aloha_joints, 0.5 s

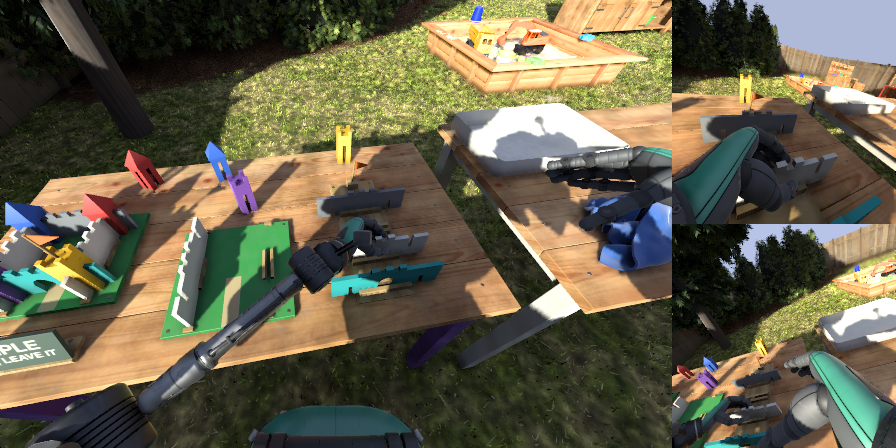R joints -36 57 56 123 109 -55 28, 416 -337 300, 14 81 -57, 98 -18 -1, 96, tips 15 -12 123, 21 106 124, 4 106 125, -13 107 122, -28 104 102. L joints 23 17 -48 102 5 -37 78, 495 -106 70, 14 -76 -64, -99 -9 -11, 25, tips 16 -27 124, 21 -67 125, 4 -67 125, -12 -68 122, -28 -70 110. Torso joints 224. Base. Head 0 41. Camera 147 0 550, 64 0 -77, 0 -100 0
[0.404, 0.293, -0.834, 1.776, 0.084, -0.647, 1.355, 0.26, 0.016, -0.027, 0.124, 0.021, -0.067, 0.125, 0.004, -0.067, 0.125, -0.012, -0.068, 0.122, -0.028, -0.070, 0.110, -0.622, 0.995, 0.974, 2.140, 1.911, -0.964, 0.492, 1.00, 0.015, -0.012, 0.123, 0.021, 0.106, 0.124, 0.004, 0.106, 0.125, -0.013, 0.107, 0.122, -0.028, 0.104, 0.102, 0.224, 0.000, 0.000, 0.000, -0.001, 0.723]

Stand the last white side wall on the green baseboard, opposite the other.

[0.396, 0.290, -0.833, 1.761, 0.078, -0.629, 1.354, 0.25, 0.016, -0.030, 0.125, 0.021, -0.064, 0.126, 0.004, -0.064, 0.125, -0.012, -0.068, 0.122, -0.028, -0.071, 0.110, -0.622, 0.995, 0.976, 2.140, 1.911, -0.965, 0.493, 1.00, 0.015, -0.012, 0.123, 0.021, 0.106, 0.124, 0.004, 0.106, 0.125, -0.013, 0.107, 0.122, -0.028, 0.104, 0.102, 0.224, 0.000, 0.000, 0.000, -0.001, 0.723]
